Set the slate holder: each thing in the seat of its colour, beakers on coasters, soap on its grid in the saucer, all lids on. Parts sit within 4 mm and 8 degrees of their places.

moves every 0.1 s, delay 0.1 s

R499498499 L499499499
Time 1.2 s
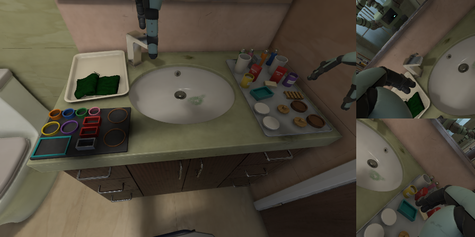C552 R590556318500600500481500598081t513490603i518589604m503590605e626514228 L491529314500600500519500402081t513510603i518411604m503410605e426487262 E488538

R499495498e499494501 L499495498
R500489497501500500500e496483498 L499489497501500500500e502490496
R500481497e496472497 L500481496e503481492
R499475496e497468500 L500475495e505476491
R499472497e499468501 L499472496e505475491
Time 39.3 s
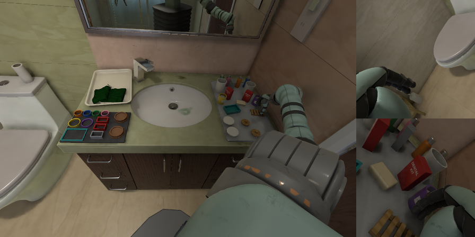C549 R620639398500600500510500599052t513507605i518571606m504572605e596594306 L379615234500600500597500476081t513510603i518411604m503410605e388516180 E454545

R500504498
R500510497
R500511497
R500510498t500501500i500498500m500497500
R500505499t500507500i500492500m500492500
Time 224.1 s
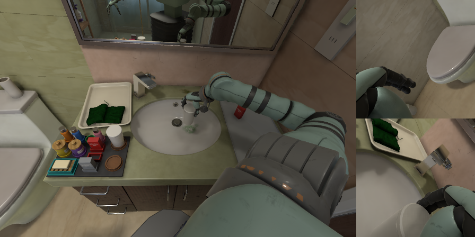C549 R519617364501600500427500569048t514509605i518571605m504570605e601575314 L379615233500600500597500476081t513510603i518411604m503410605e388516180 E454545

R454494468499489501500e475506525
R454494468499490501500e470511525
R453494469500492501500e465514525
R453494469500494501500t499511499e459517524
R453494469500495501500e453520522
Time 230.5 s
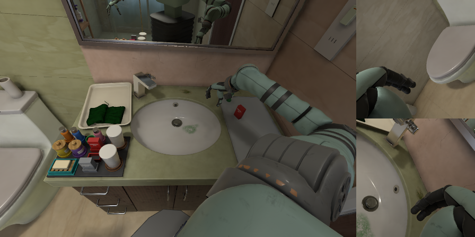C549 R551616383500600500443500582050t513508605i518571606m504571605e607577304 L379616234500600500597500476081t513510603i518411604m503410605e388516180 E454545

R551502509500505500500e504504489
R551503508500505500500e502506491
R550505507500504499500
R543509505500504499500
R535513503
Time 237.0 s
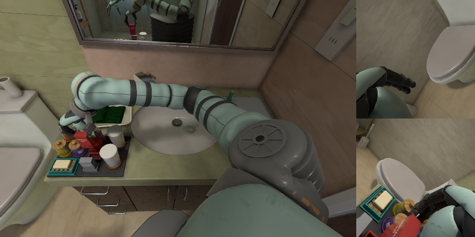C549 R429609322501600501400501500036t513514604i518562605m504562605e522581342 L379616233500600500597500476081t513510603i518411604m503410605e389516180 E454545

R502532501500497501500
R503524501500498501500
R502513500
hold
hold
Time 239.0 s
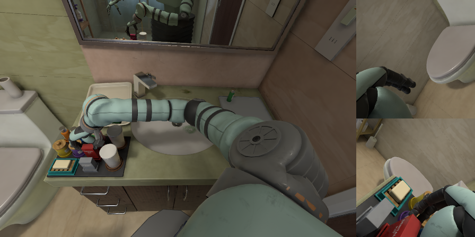C549 R429625322501600500400501495036t513514604i518562605m504562605e523590337 L379616233500600500597500476081t513510603i518411604m503410605e389516180 E454545

R501504499
R501504499
R501503500
R501503500
R501504500
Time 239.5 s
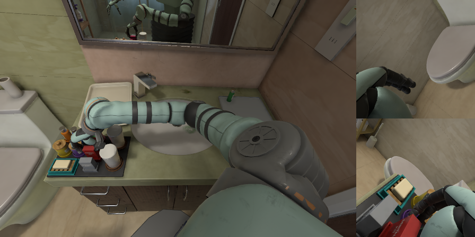C549 R429628322501600500400501495036t513514604i518562605m504562605e524592337 L379615233500600500597500476081t513510603i518411604m503410605e389516180 E454545

R501504500
R502502499
R502500499
R501499500
hold
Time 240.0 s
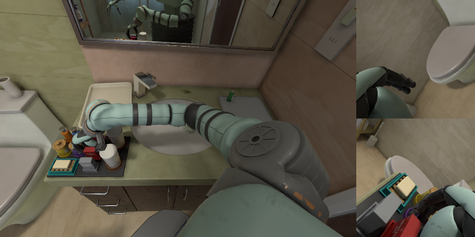C549 R429630322501600501400501495036t513514604i518562605m504562605e524593336 L379615233500600500597500476081t513510603i518411604m503410605e389516180 E454545

hold
Rt500504500i500498500m500498500
R501498500t500501500i500499500m500499500
Rt500499500i500501500m500501500
Rt500499500i500502500m500502500
R501498499t500498500i500503500m500503500
R501496499t500497500i500503500m500503500
R501488500t500496500i500504500m500505500
R502479500t500498500i500504500
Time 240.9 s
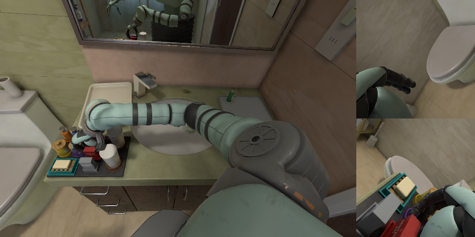C549 R429629322501600500400501495042t513511605i518565605m503565605e524592336 L379615233500600500597500476081t513510603i518411604m503410605e389516180 E454545

R504470501500501500500m500503500
R508465504500503500500t500504500i500497500m500496500
R522471513500507500500t500506500i500495500m500495500
R535479521500510500500m500495500
R543487526500511500500t500505500i500496500m500497500e542492509
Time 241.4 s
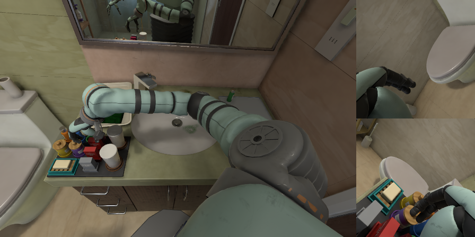C549 R434615325501600501400501501042t513511605i518566605m503566605e527585342 L379616233500600500597500476081t513510603i518411604m503410605e389516180 E454545

R547493528500512500500i500498500
R547496529500513500500t500506499i499496499m500497499
R546498529500514500500t500501500i499500500m500499500
R546499528500514499500
R545499527500514499500
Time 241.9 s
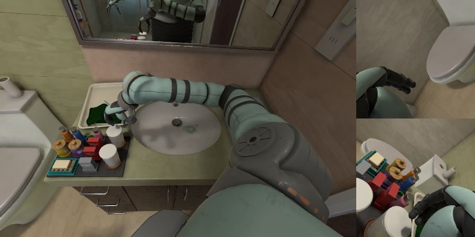C549 R457611341500600501403500524031t513518604i517561605m504562605e553579344 L379615233500600500597500476081t513510603i518411604m503410605e389516180 E454545

R545500528500515500500i501500500e542484491
R546500528500516500500e540482489
R546499527500516499500e539478488
R546499528500515499500
R545499528500515499500
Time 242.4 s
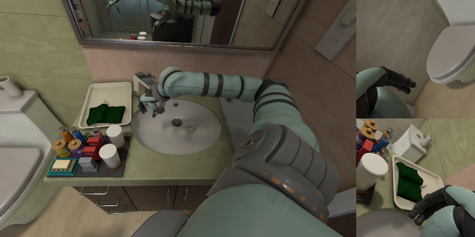C549 R482612356500600500414500551033t513517605i518562605m503562605e576568339 L379615233500600500597500476081t513510603i518411604m503410605e388516180 E454545

R545500527500516500500
R545500527500516500500
R545499528501516499500
R545499527501517499500e515475486
R546500527500517500500e514484486
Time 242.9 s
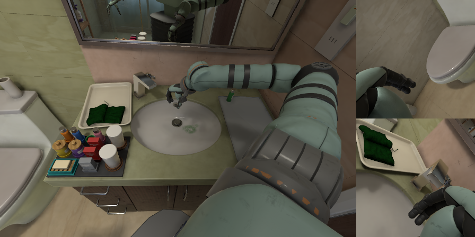C549 R507612372500600500433500574033t513517605i518562605m503562605e591550331 L379615233500600500597500476081t513510603i518411604m503410605e388516180 E454545

R546500527500516500500e514494486
R546499527501516499500e515503486
R547499527501516499500
R547499527500516499500
R546500528500516499500
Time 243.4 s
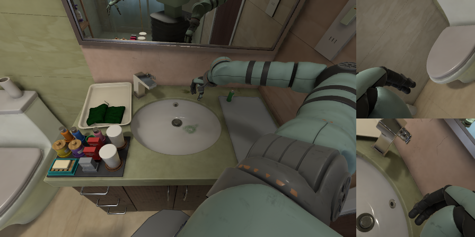C549 R532612388500600500458500591033t513517605i518562605m503562605e599548323 L379615234500600500597500476081t513510603i518411604m503410605e388516180 E454545

R546500528500515499500
R546500527501515500500
R546500527501515500500
R546500527500514499500
R546501526500514499500
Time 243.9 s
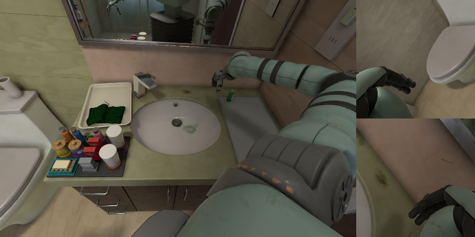C549 R557613404499600500486500599033t513517605i518562605m503562605e601550321 L379615234500600500597500476081t513510603i518411604m503410605e388516180 E454545

R545503526501513499500
R543506526501513499500
R538509523500511500500
R531513517500509500500
R519517510500506499500
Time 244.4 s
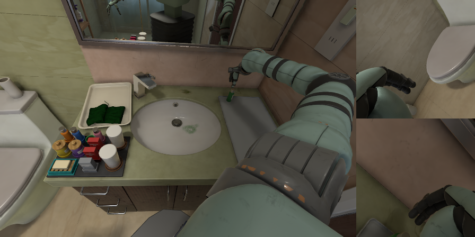C549 R580615418499600500509500600033t513517605i518562605m503562605e597555325 L379615234500600500597500476081t513510603i518411604m503410605e388516180 E454545

R509518504500503499500
R502512500
hold
hold
hold
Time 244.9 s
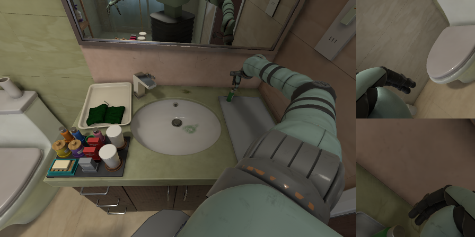C549 R586622422500600500515500599033t513517605i518562605m503562605e594562327 L379615233500600500597500476081t513510603i518411604m503410605e388516180 E454545

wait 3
R499498498
hold
hold
R500498498
hold
R500501499
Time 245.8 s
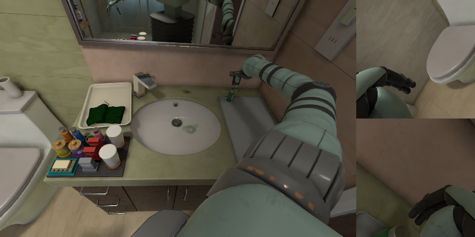C549 R585623421500600500515500599033t513517605i518562605m503562605e594562327 L379615233500600500597500476081t513510603i518411604m503410605e388516180 E454545

R500508499
R500512499
R499511499
R500507498t500506500i500495500m500495500
R500502498t500510500i500490500
